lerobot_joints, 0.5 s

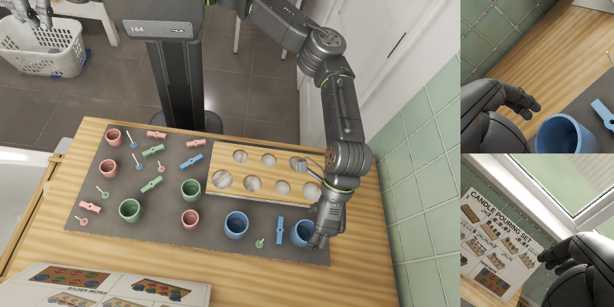R joints 162 5 -126 72 123 -81 62, 492 -25 507, 10 -6 -99, 97 -23 11, 81, tips 13 -10 103, 18 89 104, 3 90 105, -11 90 102, -24 88 86. L joints 80 49 -78 56 85 -53 -5, 678 394 90, 0 0 -100, -99 17 0, 72, tips 13 3 104, 20 -82 105, 5 -82 105, -8 -34 55, -18 -33 50. Torso joints 705. Base. Camera 822 157 713, -48 7 -87, 3 100 6
{"right_j1.pos": 161.7, "right_j2.pos": 5.0, "right_j3.pos": -125.5, "right_j4.pos": 71.8, "right_j5.pos": 122.9, "right_j6.pos": -81.1, "right_j7.pos": 61.7, "right_grip.pos": 100, "right_thumb_x.pos": 12.6, "right_thumb_y.pos": -10.3, "right_thumb_z.pos": 103.3, "right_index_x.pos": 17.7, "right_index_y.pos": 89.0, "right_index_z.pos": 104.3, "right_middle_x.pos": 3.3, "right_middle_y.pos": 89.5, "right_middle_z.pos": 105.3, "right_ring_x.pos": -10.5, "right_ring_y.pos": 89.9, "right_ring_z.pos": 102.2, "right_little_x.pos": -23.7, "right_little_y.pos": 87.9, "right_little_z.pos": 85.8, "left_j1.pos": 80.3, "left_j2.pos": 49.2, "left_j3.pos": -78.5, "left_j4.pos": 55.9, "left_j5.pos": 85.1, "left_j6.pos": -53.1, "left_j7.pos": -4.6, "left_grip.pos": 90, "left_thumb_x.pos": 13.0, "left_thumb_y.pos": 2.9, "left_thumb_z.pos": 104.1, "left_index_x.pos": 19.8, "left_index_y.pos": -82.1, "left_index_z.pos": 105.4, "left_middle_x.pos": 5.2, "left_middle_y.pos": -81.7, "left_middle_z.pos": 105.2, "left_ring_x.pos": -8.2, "left_ring_y.pos": -33.7, "left_ring_z.pos": 55.3, "left_little_x.pos": -17.6, "left_little_y.pos": -32.5, "left_little_z.pos": 50.3, "t1.pos": 705.1, "forward.pos": 0.0, "left.pos": 0.0, "turn_left.pos": 0.0}

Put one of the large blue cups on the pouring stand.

{"right_j1.pos": 161.7, "right_j2.pos": 5.0, "right_j3.pos": -125.5, "right_j4.pos": 71.8, "right_j5.pos": 122.9, "right_j6.pos": -81.1, "right_j7.pos": 61.7, "right_grip.pos": 100, "right_thumb_x.pos": 12.5, "right_thumb_y.pos": -10.3, "right_thumb_z.pos": 103.3, "right_index_x.pos": 17.8, "right_index_y.pos": 89.0, "right_index_z.pos": 104.3, "right_middle_x.pos": 3.3, "right_middle_y.pos": 89.5, "right_middle_z.pos": 105.3, "right_ring_x.pos": -10.6, "right_ring_y.pos": 89.9, "right_ring_z.pos": 102.2, "right_little_x.pos": -23.7, "right_little_y.pos": 87.8, "right_little_z.pos": 85.8, "left_j1.pos": 77.2, "left_j2.pos": 47.7, "left_j3.pos": -78.3, "left_j4.pos": 54.4, "left_j5.pos": 84.3, "left_j6.pos": -49.3, "left_j7.pos": -4.8, "left_grip.pos": 89, "left_thumb_x.pos": 12.9, "left_thumb_y.pos": 3.0, "left_thumb_z.pos": 104.1, "left_index_x.pos": 19.8, "left_index_y.pos": -82.1, "left_index_z.pos": 105.4, "left_middle_x.pos": 5.3, "left_middle_y.pos": -81.5, "left_middle_z.pos": 105.2, "left_ring_x.pos": -8.2, "left_ring_y.pos": -33.8, "left_ring_z.pos": 55.0, "left_little_x.pos": -17.3, "left_little_y.pos": -32.5, "left_little_z.pos": 50.4, "t1.pos": 705.2, "forward.pos": 0.0, "left.pos": 0.2, "turn_left.pos": 0.0}
